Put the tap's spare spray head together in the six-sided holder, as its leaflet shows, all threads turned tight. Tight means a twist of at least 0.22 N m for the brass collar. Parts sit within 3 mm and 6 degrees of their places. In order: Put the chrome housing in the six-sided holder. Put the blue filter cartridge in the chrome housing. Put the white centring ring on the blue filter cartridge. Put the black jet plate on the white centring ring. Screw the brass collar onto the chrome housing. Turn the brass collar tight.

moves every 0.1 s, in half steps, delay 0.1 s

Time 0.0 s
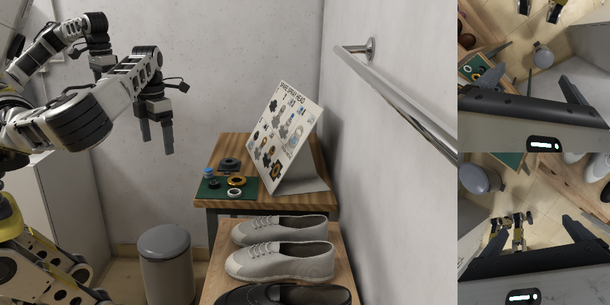C523 R451582459500600500563500423110e437542390 L401564524500600500436500577110e348522572

hold
B501500497
B502500490
B505500481
B508500471
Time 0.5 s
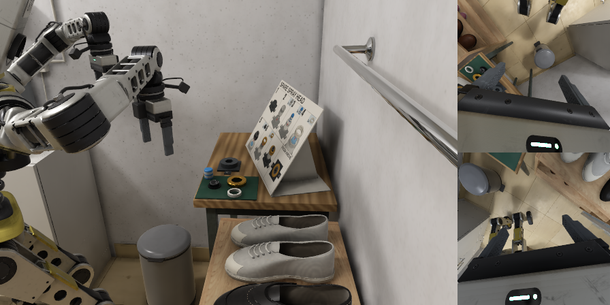C523 R452582457500600500562500421110e436542389 L403564523500600500438500578110e350522572

B510500461
R500500498 B512499453
L500500498 B514499445
B516499438
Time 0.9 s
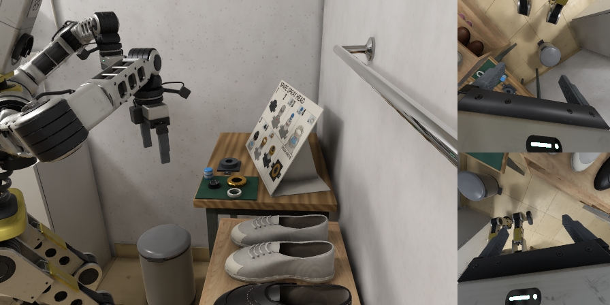C523 R453582445500600500551500414110e430542380 L413564517500600500448500586110e364522572

B517499432
B518499428
L500500498 B519499424
R500500498 B520499421
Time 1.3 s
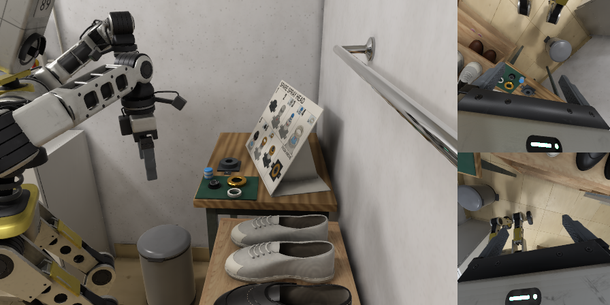C523 R452582428500600500535500406110e416542367 L426564506500600500464500593110e391522568

B521498419
B521498419
B520498421
B519499424
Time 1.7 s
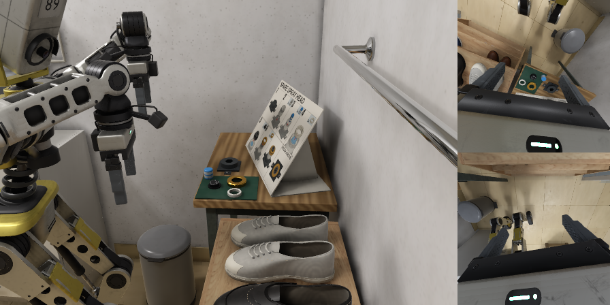C523 R445582403500600500508500400110e396542355 L441564485500600500491500600110e420522556

B518499427
B517499431
B516499437
B515499444
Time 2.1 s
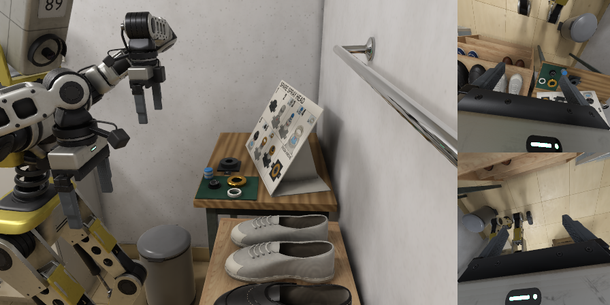C523 R434582385500600500487500401110e376542349 L448564466500600500513500599110e444522540

R500500502 B513499451
B510500459
B507500469
R502500502 B505500479
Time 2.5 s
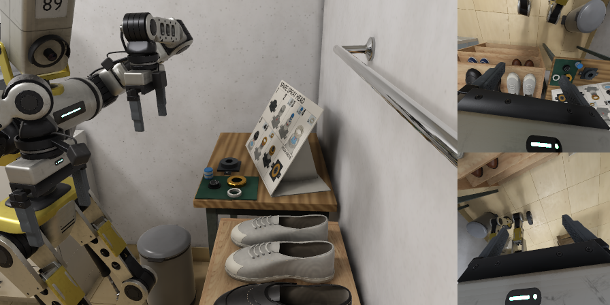C523 R426582375500600500473500404110e362542347 L451564454500600500527500596110e458522525

L502500502 B503500488
R502500500 L502500502
hold
hold
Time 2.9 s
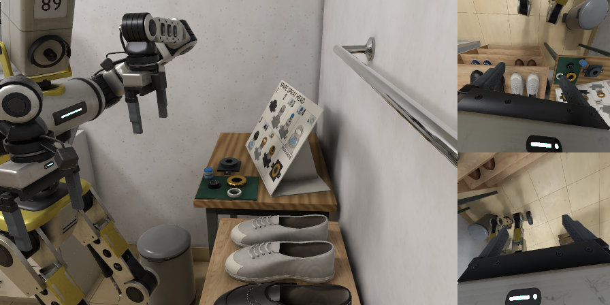C523 R424582373500600500470500405110e358542347 L451564451500600500530500596110e462522521

hold
L500496518498490498470
L500492543497478493500
L499492567496466491500
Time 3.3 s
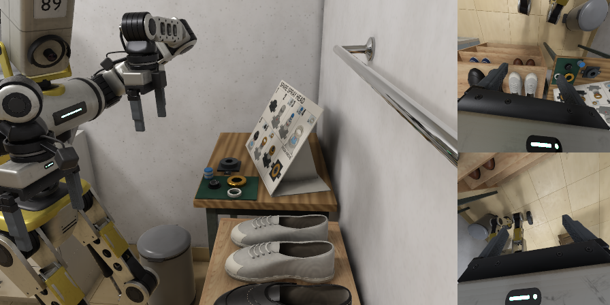C523 R424582373500600500470500405110e358542347 L451564454501600499524500597084e462521523

L501494586496460491500
L505496599494458491500e480498604
L506496603494458491500e470504610
L508496605491458492500e464516611
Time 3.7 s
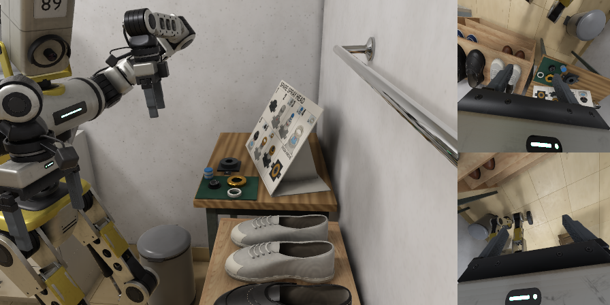C523 R424582373500600500470500405110e358542347 L452563473510599496495505600080e459520542

L512498604491458492500e460528610
L518498605491458492500e455536605
L520500606491458492500
L522500604489458492500
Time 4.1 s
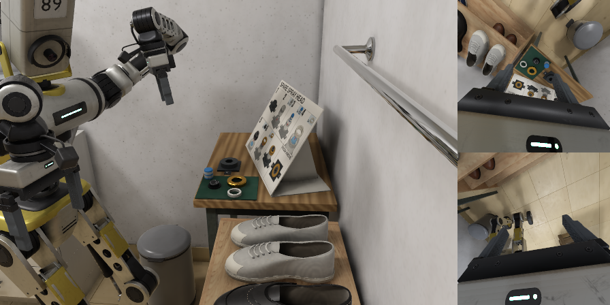C523 R424582373500600500470500405110e358542347 L455562496518598493465513593080e450526566

L527500603487458491500
L531500604487460491500
L533502602487460493500
L537502601487458493500
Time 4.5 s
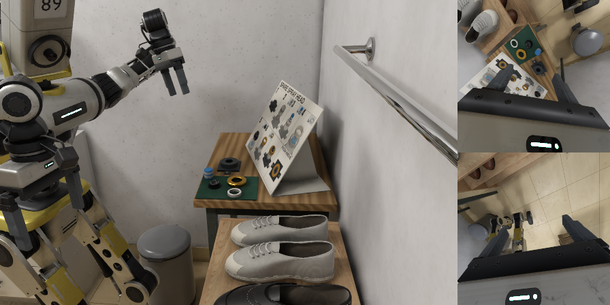C523 R424582373500600500470500405110e358542347 L460563518526596490440525576080e437541586

L541504600485458493500
L546506599485460493500
L548508597483460495500
L552508596483460495500
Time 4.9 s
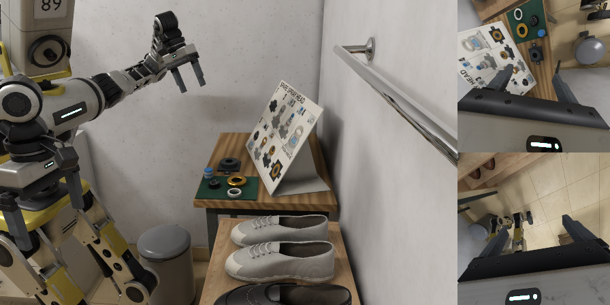C523 R424582373500600500470500405110e358542347 L469564540534593487421536550080e424556595

L557510595483462495500e462542509
L559512593481462494500e473538505
L562514590479460494500
L564518588479462494500
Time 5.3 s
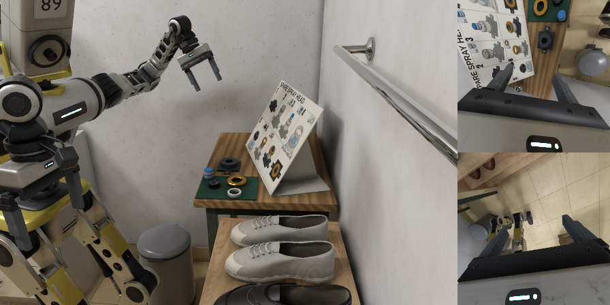C523 R424582373500600500470500405110e358542347 L481566560542590484412544519080e415566598

L569520585478462496500
L571522583478462496500
L572526579476462495500
L572530577476464495500
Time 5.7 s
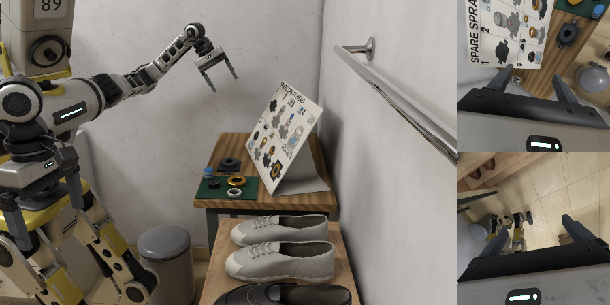C523 R424582373500600500470500405110e358542347 L495571578549585482413547486080e412568598

L575534574476464495500
L578538570474464495500
L576544568472464497500
L575552562472466497500
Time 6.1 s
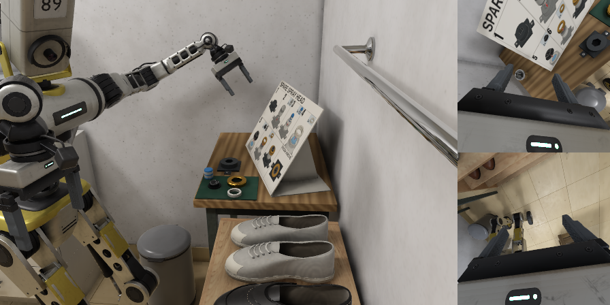C523 R424582373500600500470500405110e358542347 L509578592555581480420544458080e414566598

L574558557472468497500
L569566552472468497500
L562574545472466499500
L554582537470468498500
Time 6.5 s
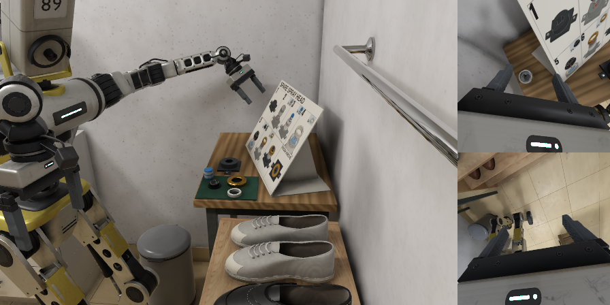C523 R424582373500600500470500405110e358542347 L525592605562574476437531429080e422561596

L545586531470470498500
L532580525472470499500
L522570514472470499500
L511554506474474499500
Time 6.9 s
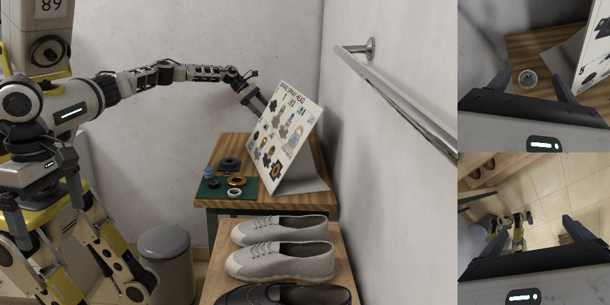C523 R424582373500600500470500405110e358542347 L533610611568568474455512412080e432560592

L506536503478480498500
L504516503488488498500
hold
L500500498500500500500
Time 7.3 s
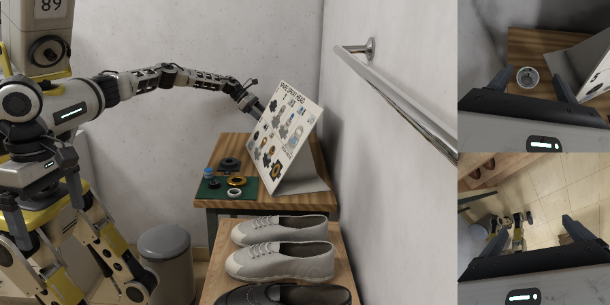C523 R424582373500600500470500405110e358542347 L535616611572564474467500406080e434562590

hold
hold
L507512505
L514528511
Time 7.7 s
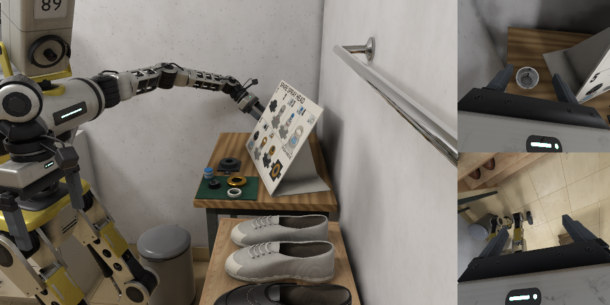C523 R424582373500600500470500405110e358542347 L535616611572564474467500406080e434562591

L511542506
L504546501
L500536500
L500522500
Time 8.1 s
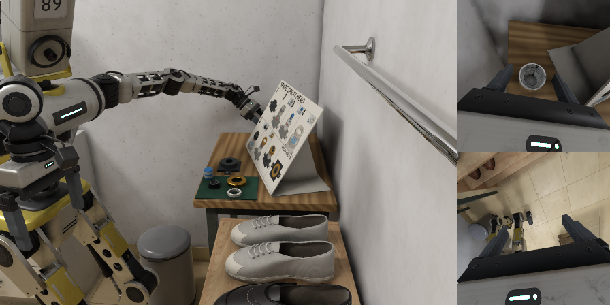C523 R424582373500600500470500405110e358542347 L536625612572564474466500406080e441567586

hold
L500502500
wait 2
L500500500500500500461
hold
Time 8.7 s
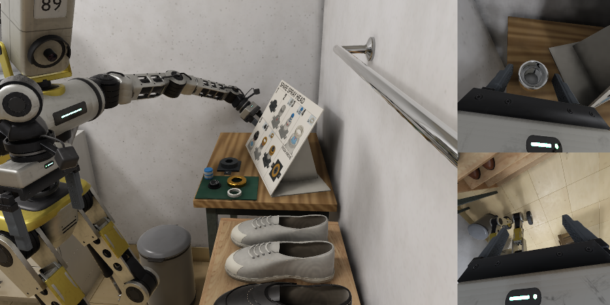C523 R424582373500600500470500405110e358542347 L536627612572564474466500406080e442569585

hold
hold
hold
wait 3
L494482501
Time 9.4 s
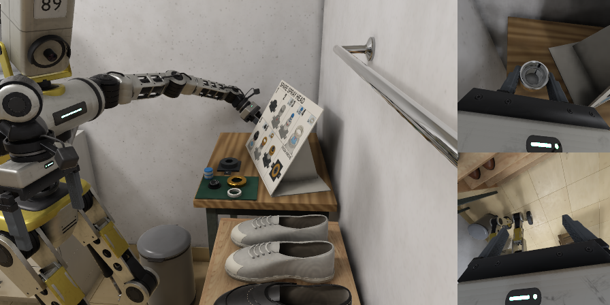C523 R424582373500600500470500405110e358542347 L536627612572564474466500406051e442569585

L484464501500500502500
L460460498
L438470492
L420476482
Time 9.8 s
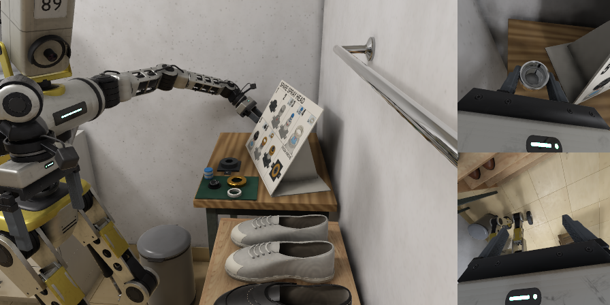C523 R424582373500600500470500405110e358542347 L530621612572565475467500406051e434563591

L408478472e372510540
L402482460e372514528
L404488450e381506513
L410490438e395492504
